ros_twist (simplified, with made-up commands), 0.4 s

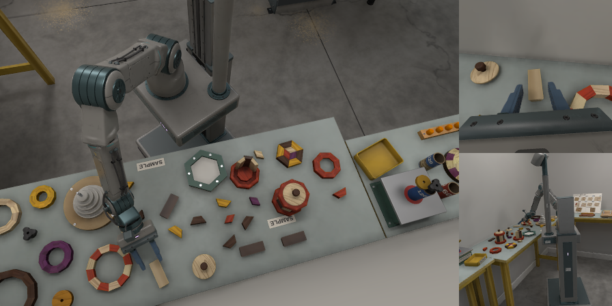R 478 501 53, 16 81 -56, 98 -19 1, 46. Base. Camera 364 645 1097, -28 -24 -93, -77 63 6

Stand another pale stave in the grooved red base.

twist: {linear: {x: -0.001, y: 0.021, z: -0.067}, angular: {x: -0.02, y: 0.01, z: 0.03}}
gripper: {position: 0.046}
cmd_vel: {linear: {x: 0.000, y: 0.000}, angular: {z: 0.000}}
